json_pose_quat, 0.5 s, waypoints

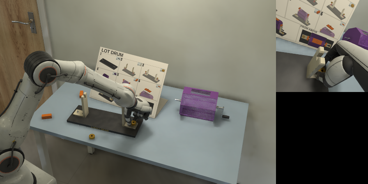R 681 -143 45, -3 16 -99, 99 -13 -5, 7, tips 23 46 175, 23 83 176, 9 64 89, -15 61 80, -31 59 72. Base. Camera -356 -853 1116, 68 45 -58, 56 -83 1
{"arm": {"position": [0.681, -0.143, 0.045], "rotation": [0.068, -0.750, -0.656, -0.041], "gripper": 0.007, "thumb": [0.023, 0.046, 0.175], "index": [0.023, 0.083, 0.176], "middle": [0.009, 0.064, 0.089], "ring": [-0.015, 0.061, 0.080], "little": [-0.031, 0.059, 0.072]}, "base": [0.000, 0.000, 0.000]}

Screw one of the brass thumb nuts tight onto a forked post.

{"arm": {"position": [0.680, -0.150, 0.046], "rotation": [0.064, -0.750, -0.657, -0.037], "gripper": 0.008, "thumb": [0.023, 0.045, 0.175], "index": [0.023, 0.085, 0.176], "middle": [0.009, 0.063, 0.089], "ring": [-0.015, 0.061, 0.079], "little": [-0.030, 0.059, 0.073]}, "base": [0.000, 0.000, -0.001]}
